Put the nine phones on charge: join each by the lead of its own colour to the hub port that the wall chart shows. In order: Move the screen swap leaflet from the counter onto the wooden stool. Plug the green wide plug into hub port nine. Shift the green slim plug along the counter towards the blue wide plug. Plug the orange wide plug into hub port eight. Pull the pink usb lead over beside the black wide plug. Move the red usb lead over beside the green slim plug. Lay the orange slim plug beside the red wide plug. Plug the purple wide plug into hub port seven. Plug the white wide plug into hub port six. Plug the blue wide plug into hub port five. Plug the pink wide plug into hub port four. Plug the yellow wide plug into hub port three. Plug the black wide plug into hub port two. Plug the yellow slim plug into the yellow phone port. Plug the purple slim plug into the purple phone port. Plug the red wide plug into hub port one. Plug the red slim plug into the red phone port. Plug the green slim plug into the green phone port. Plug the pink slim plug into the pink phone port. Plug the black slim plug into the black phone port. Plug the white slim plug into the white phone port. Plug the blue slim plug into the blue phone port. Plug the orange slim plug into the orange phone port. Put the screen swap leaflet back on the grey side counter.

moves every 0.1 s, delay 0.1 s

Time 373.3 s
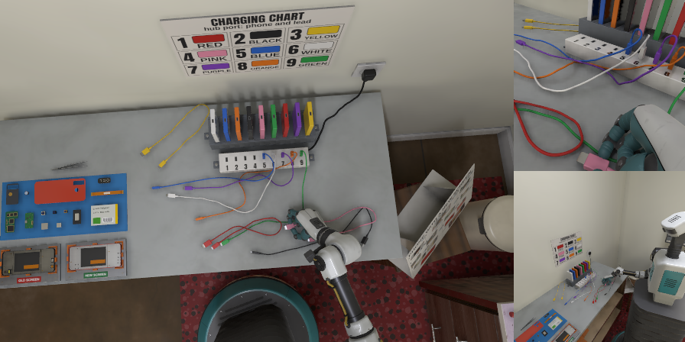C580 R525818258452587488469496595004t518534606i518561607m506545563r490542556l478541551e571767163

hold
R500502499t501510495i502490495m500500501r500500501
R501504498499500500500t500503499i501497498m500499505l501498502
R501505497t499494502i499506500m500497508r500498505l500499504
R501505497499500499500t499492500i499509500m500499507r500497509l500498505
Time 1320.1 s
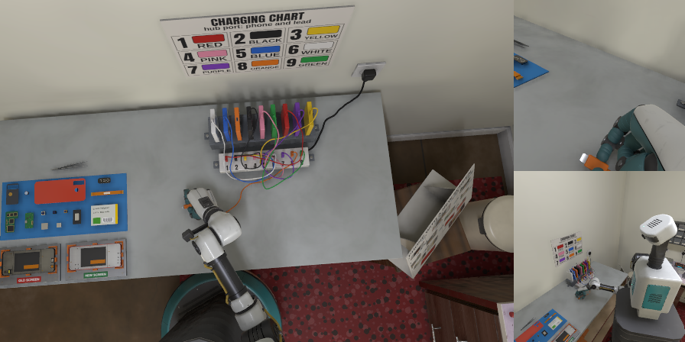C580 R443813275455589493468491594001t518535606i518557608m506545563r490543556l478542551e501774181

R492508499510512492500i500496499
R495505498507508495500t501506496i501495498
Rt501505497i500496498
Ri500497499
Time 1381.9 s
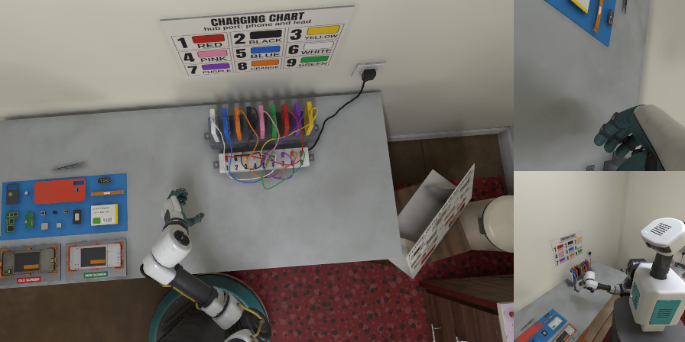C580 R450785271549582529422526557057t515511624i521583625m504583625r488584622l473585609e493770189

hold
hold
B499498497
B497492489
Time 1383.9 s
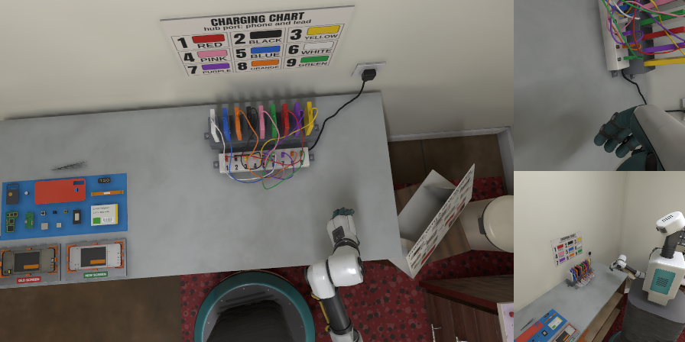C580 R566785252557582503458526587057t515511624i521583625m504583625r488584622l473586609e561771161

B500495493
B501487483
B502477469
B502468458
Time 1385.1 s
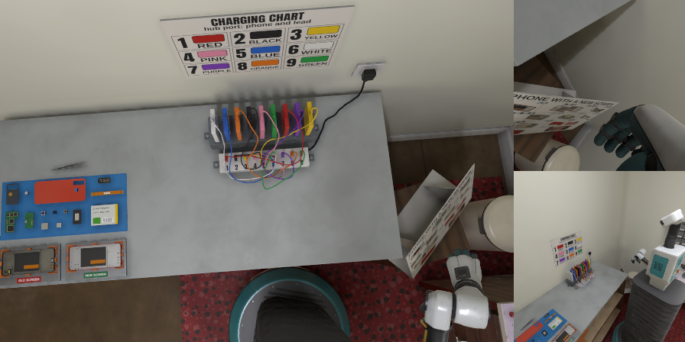C580 R646785219553582481494526596057t515511624i521583625m504583625r488584622l473586609e604771138

B502472463
B501481474
B500490486
hold
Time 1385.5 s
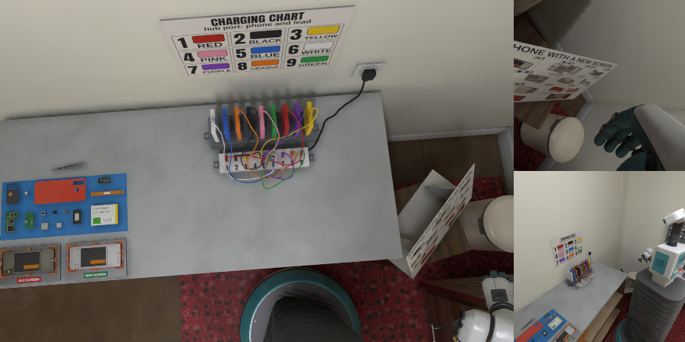C580 R664785206551582476504526596057t515511624i521583625m504583625r488584622l473586609e615771128

hold
hold
hold
hold
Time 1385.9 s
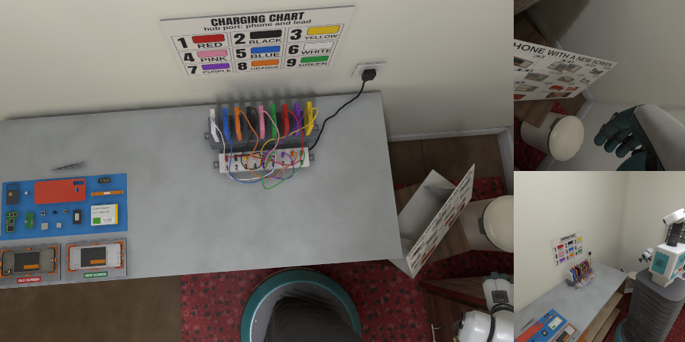C580 R663785206551582476504526596057t515511624i521583625m504583625r488584622l473586609e616771127

hold
hold
R496504510500495499500
R493508521501488499500
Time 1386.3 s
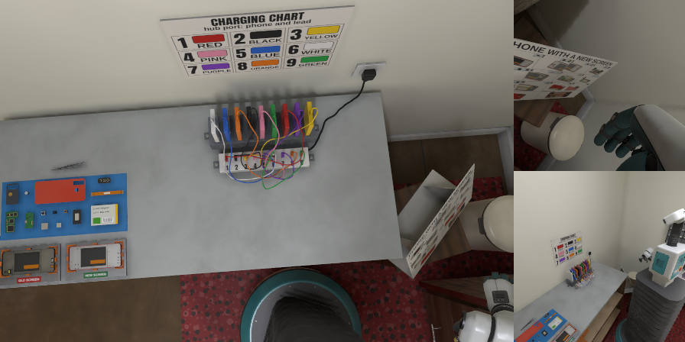C580 R663786207552582477502526597057t515511624i521583625m504583625r488584622l473586609e615771128

R488513534501481498500
R485517543501476496500
R482521552501472495500
R480522556501470494500
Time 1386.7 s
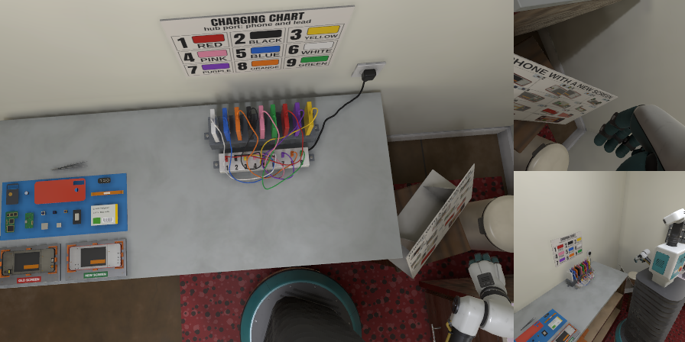C580 R659791222560580493477526594057t515511624i521583625m504583625r488584622l473586609e609773136

R479523559502468494500
R479523557502469494500
R482520550502472494500
R484517542502477495500
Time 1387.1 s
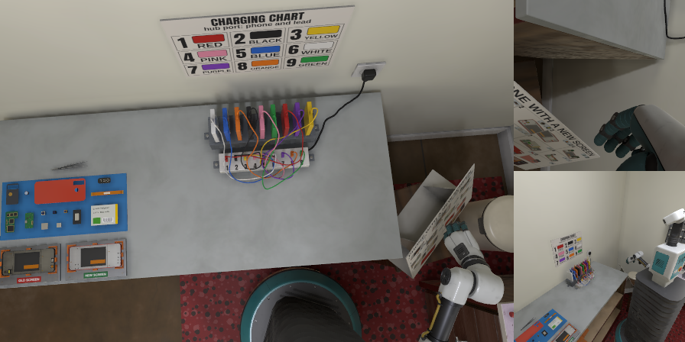C580 R651800247563575521441528576057t515511624i521583625m504583625r488584622l473586609e601772151

R488513531502483496500
R492508521501488497500
R495504510501493499500
hold
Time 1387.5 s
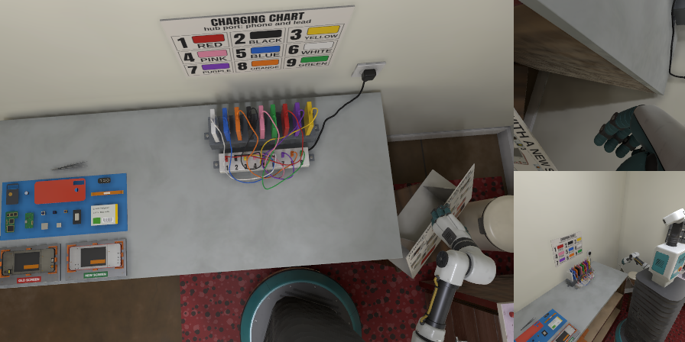C580 R647804259561571537427531561057t515511624i521583625m504583625r488584622l473586609e600769160

R499501499500500500500
hold
hold
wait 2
R499500501
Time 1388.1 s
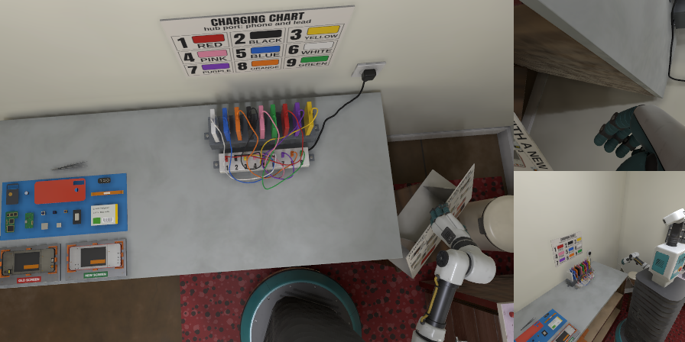C580 R647805259560571537426531560057t515511624i521583625m504583625r488584622l473586609e601769160

R498500502
R497500502
hold
hold
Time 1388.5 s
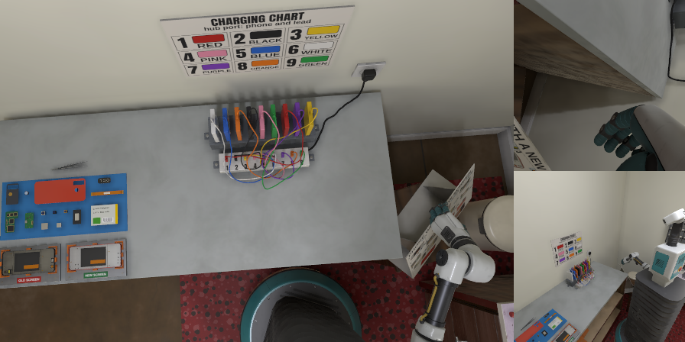C580 R646804260560571537426531560057t515511624i521583625m504583625r488584622l473586609e600769161

hold
R500502499
R499508499e500507499
R499516499e500516500
R499524500e500523500
R499527500e500525500
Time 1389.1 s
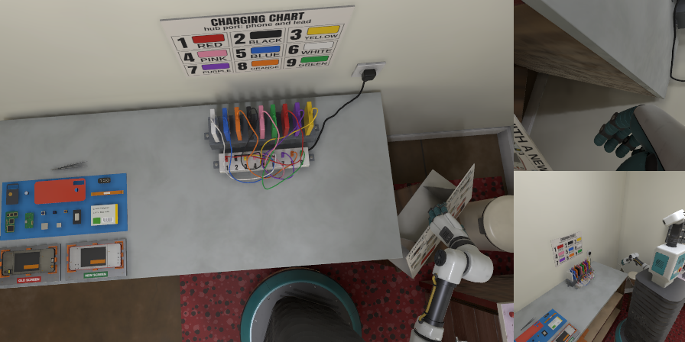C580 R646808260560571537426531560057t515511624i521583625m504583625r488584622l473586609e600771161

R499525500e500524500
R499524500e500523500
R499522500e500523501
R499520500e501523501
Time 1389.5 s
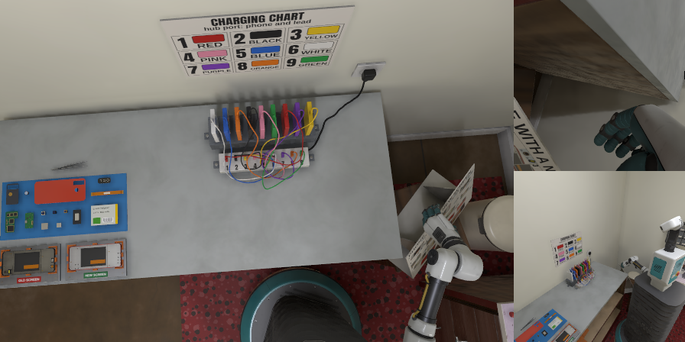C580 R646819260560571537426531560057t515511624i521583625m504583625r488584622l473586609e600782160

R499521500e501523501
R500520500e501523501
R500520500e501523501
R499519500e500523501
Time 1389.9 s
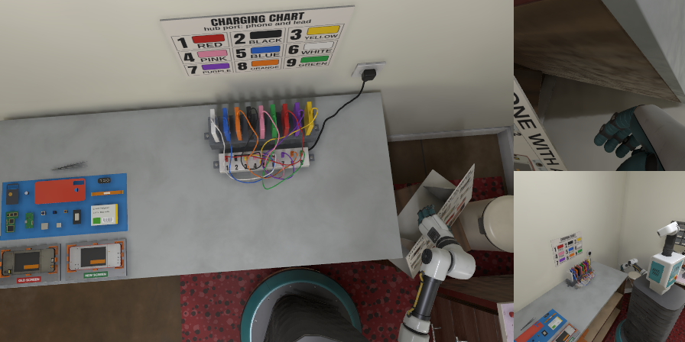C580 R646828260560571537426531560057t515511624i521583625m504583625r488584622l473586609e600791161

R499516500e500523501
R499509500e501518502
hold
hold
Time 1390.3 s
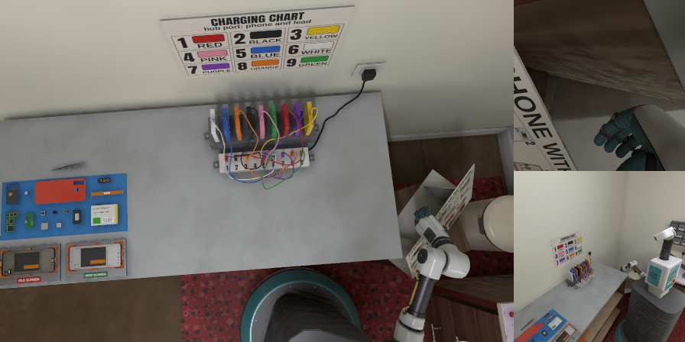C580 R646834260560571537426531560057t515511624i521583625m504583625r488584622l473586609e600801161

R499501500
hold
R499502500
R502505501
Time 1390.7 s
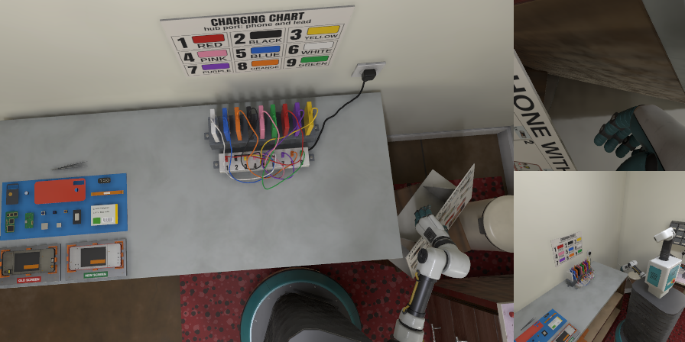C580 R646834260560571537426531560057t515511624i521583625m504583625r488584622l473586609e600801161

R507511504
R513517507
R516521510
R517522510
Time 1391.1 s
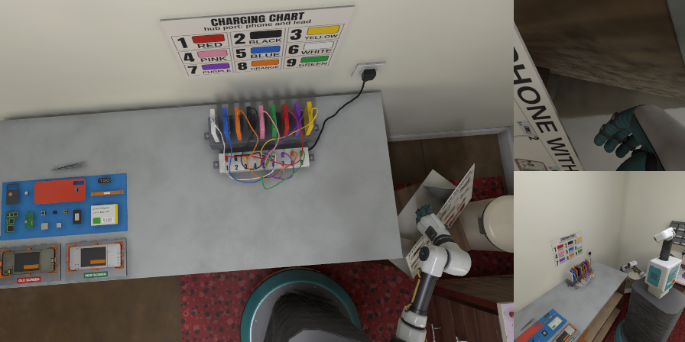C580 R649838262560571537426531560057t515511624i521583625m504583625r488584622l473586609e603800163

R517522510
R516521509
R513518507
R509512505
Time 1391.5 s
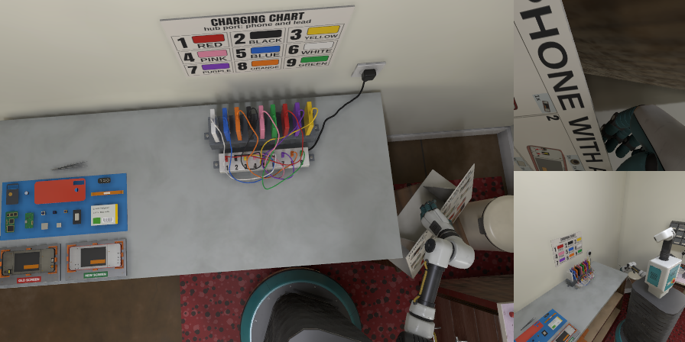C580 R658847266560571537427531560057t515511624i521583625m504583625r488584622l473586609e609796169

R504506502
hold
hold
Rt500505500i500495500m500495500r500495500l500495500
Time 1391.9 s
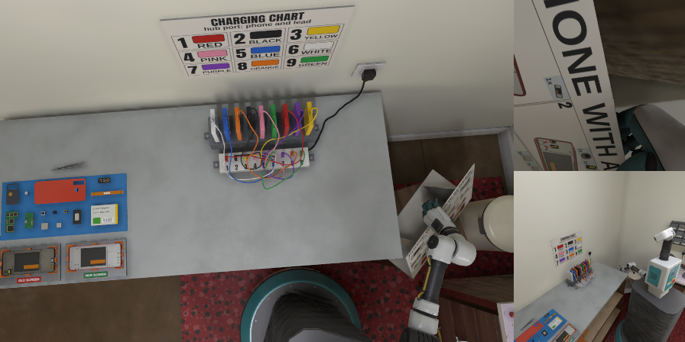C580 R660850267560571537426531560057t515511624i521583625m504583625r488584622l473586609e610795170

hold
Rt500505500i500495500m500495500r500495500l500495500
Rt500504500i500495500m500495500r500495500l500495500
Rt500504500i500495500m500495500r500495500l500495500
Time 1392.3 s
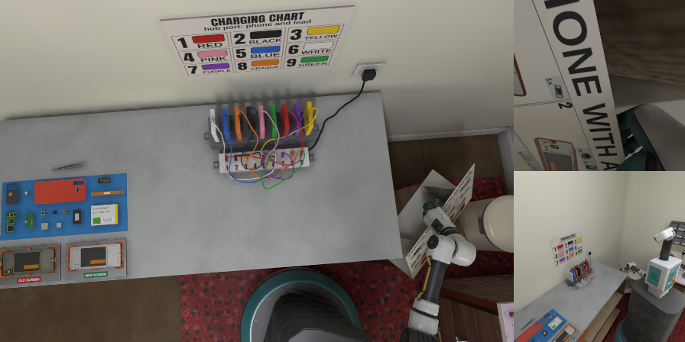C580 R660850267560571537426531560047t515516624i521577625m504578625r488579622l473580609e610795170

Rt500504500i500495500m500495500r500495500l500495500
Rt500504500i500495500m500495500r500495500l500495500
Rt500504500i500495500m500495500r500495500l500495500
Rt500504500i500495500m500495500r500495500l500495500
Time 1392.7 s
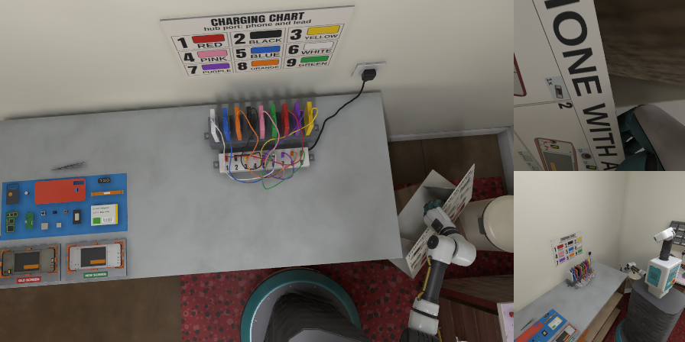C580 R660850267560571537426531560035t515521624i521570625m504571625r488571622l472572609e610795170

Rt500504500i500495500m500495500r500495500l500495500
Rt499504500i500495500m500495500r500495500l500495500
Rt499504500i500495500m500495500r500495500l500495500
Rt500504500i500495500m500495500r500495500l500495500
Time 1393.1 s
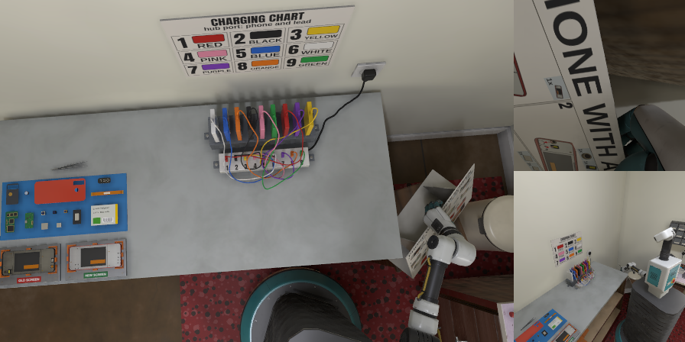C580 R660850267560571537426531560024t515525624i521564625m504565625r488565622l472566609e610795170

Rt500505500i500495500m500495500r500495500l500495500
Rt500505500i500495500m500495500r500495500l500495500
Rt500505500i500495500m500495500r500495500l500495500
Rt500505500i500495500m500495500r500495500l500495500
